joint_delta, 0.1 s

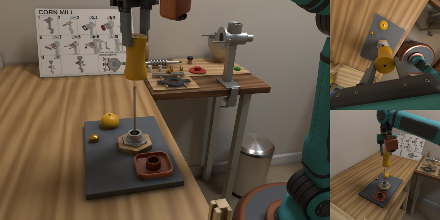R joints -1 4 74 0 102 -136, 674 11 302, 0 0 -100, -68 -74 0, 50. Camera 697 670 454, -13 -88 -45, -99 13 4

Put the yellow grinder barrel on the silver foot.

R486501508503491514491
